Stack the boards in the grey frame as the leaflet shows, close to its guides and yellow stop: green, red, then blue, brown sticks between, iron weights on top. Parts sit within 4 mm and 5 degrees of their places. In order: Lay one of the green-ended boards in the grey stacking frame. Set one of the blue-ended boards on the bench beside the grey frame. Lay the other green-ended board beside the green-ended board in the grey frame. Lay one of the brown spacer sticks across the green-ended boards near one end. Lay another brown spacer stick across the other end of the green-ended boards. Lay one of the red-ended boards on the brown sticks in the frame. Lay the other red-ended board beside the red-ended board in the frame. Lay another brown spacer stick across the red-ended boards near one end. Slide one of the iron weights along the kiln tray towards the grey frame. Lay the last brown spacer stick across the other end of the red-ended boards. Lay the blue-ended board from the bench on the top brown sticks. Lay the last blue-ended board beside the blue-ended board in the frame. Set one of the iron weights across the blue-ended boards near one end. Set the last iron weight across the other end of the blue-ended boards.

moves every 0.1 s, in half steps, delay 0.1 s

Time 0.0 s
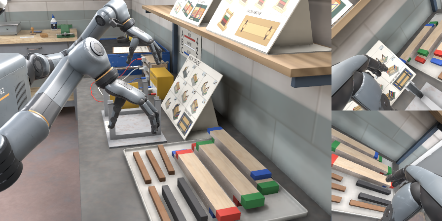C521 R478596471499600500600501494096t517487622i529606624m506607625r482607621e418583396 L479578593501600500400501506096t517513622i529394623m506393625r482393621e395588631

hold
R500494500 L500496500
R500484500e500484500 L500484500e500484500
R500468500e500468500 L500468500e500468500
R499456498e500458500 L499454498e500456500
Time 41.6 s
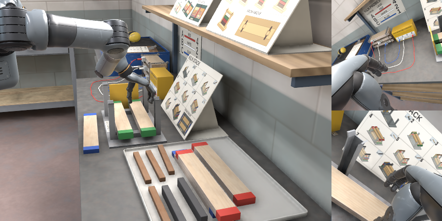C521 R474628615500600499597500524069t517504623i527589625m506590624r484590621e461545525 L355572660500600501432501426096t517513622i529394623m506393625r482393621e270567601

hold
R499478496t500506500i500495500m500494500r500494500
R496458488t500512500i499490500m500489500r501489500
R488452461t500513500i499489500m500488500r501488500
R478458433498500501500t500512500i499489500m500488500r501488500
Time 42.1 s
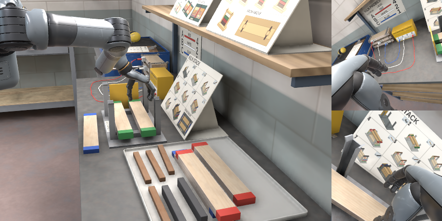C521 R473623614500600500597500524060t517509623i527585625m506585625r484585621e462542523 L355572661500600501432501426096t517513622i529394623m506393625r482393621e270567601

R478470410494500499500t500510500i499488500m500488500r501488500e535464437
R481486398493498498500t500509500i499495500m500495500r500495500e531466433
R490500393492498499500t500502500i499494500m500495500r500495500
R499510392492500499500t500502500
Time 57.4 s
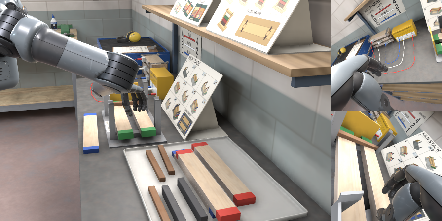C521 R470629580512599502550492586031t517523623i526570624m506571625r485571621e469560472 L355572660500600501432501426096t517513622i529394623m506393625r482393621e270568601

R531520413501536507500
R532522411499536506500
R532522414501534504500
R531522413501536504500e487476451
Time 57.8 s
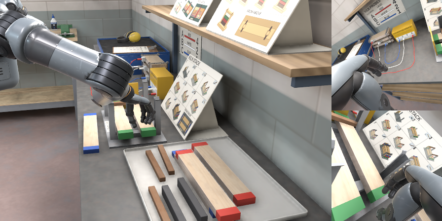C521 R477633560508600499572495569031t517523623i526570624m506571625r485571621e466558458 L355572660500600501432501426096t517513622i529394623m506393625r482393621e270568601

R531522413499536506500e488472456
R528522412501534507500e487468457
R529524411501534507500
R531524410499532506500
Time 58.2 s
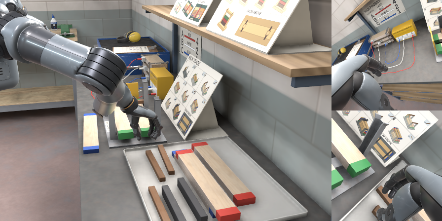C521 R484639538502600499590498544031t517523623i526570624m506571625r485571621e462550445 L355572660500600501432501426096t517513622i529394623m506393625r482393621e270567601

R531524413501526504500
R525518428500516503500
R518512448498508501500
R509506473
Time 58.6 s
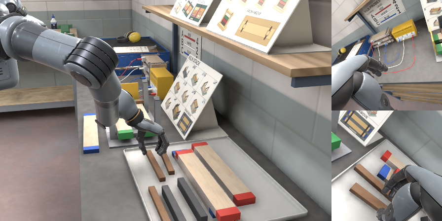C521 R489643521499600499596501529031t517523623i526570624m506571625r485571621e459544439 L355572660500600501432501426096t517513622i529394623m506393625r482393621e270567601

hold
hold
hold
hold
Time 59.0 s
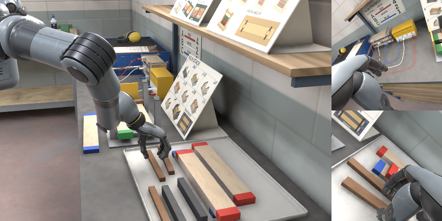C521 R490644519499600499596501528031t517523623i526570624m506571625r485571621e459543439 L355572660500600501432501426096t517513622i529394623m506393625r482393621e270567601

hold
R500508500t500503500m500499500r500498500
R498518501500500497500t501509498i500497499m500497499
R498524501t500503500i500500501m500499500
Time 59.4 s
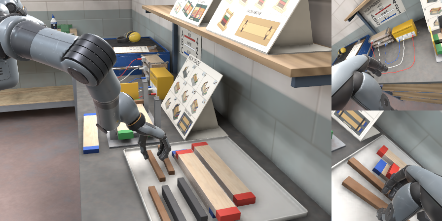C521 R490645519499600499596501528030t517524623i526570624m506570625r485570621e459544439 L355572660500600501432501426096t517513622i529394623m506393625r482393621e270567601

R500526500t501508498i500496499m500497499
R502522499500502500500t500496501i500500501m500499500
R500516500
R493512498m500501501
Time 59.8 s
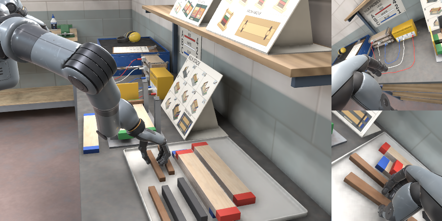C521 R490650519500600499596500527025t517527623i525568625m506568624r485569621e459549440 L355572660500600501432501426096t517513622i529394623m506393625r482393621e270567601

R489510496
hold
hold
R500500500
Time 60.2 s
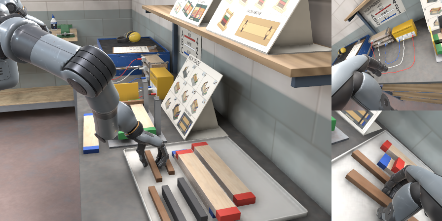C521 R489652519500600499596500527028t517525623i526569625m506569625r485569621e459550440 L355572660500600501432501426096t517513622i529394623m506393625r482393621e270567601

hold
Rt500503500i500496500m500496500r500497500
Rt500505500i499494500m500494500r500495500
R500502500i499494500
Rt500504500i499494500m500494500r500495500
Rt500501500i499493499m500494499r500495500
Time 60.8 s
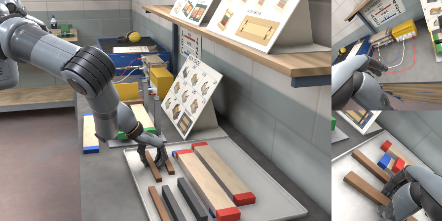C521 R489652519500600499596500527018t517529624i525563625m506563625r486564621e459550440 L355572660500600501432501426096t517513622i529394623m506393625r482393621e270567601

Ri500498499m500499499r501494500
Rt501516495i499491497m500497498r501494500
Rt504532488i499485494m500494497
R500496500t505541480i498479490m500490495r500494498
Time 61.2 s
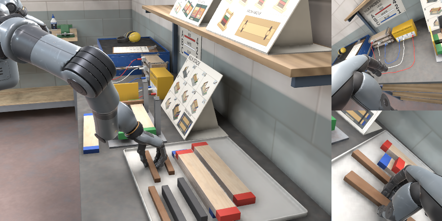C521 R489652519500600499596500527016t517529623i525561625m506561624r486559622e459550440 L355572660500600501432501426096t517513622i529394623m506393625r482393621e270567601

R500480500t505538481i498478490r501492497
R501458504500498500500t505538482i498476490m500489496
R499438518500490500500m500489496e507450499
R499426531499480498500
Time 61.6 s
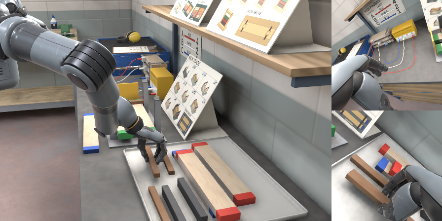C521 R489644520500600499595500531014t517531623i525561625m506561624r486559622e459544439 L355572660500600501432501426096t517513622i529394623m506393625r482393621e270567601

R498432537499472498500t505538481
R498448537499466498500
R498454537499462498500
R494456538499462498500
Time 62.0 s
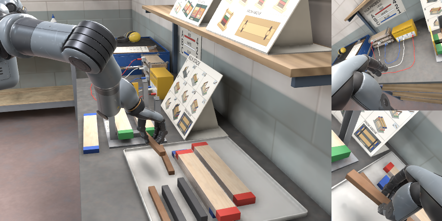C521 R488631529502600498585499553014t517531623i525561625m506561624r486559622e460535439 L355572660500600501432501426096t517513622i529394623m506393625r482393621e270567601

R491458537500464497500
R491458540500462497500
R489458541499462498500
R486462541499464498500
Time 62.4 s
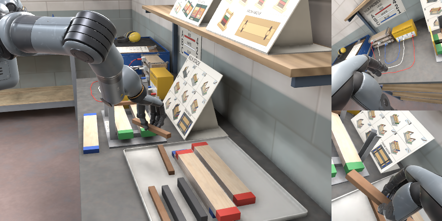C521 R486622537504600498566498575014t517531623i525561625m506561624r486559622e460531440 L355572660500600501432501426096t517513622i529394623m506393625r482393621e270567601

R485464539499464498500
R484464541499462498500
R480466543499462498500
R479468544499462498500
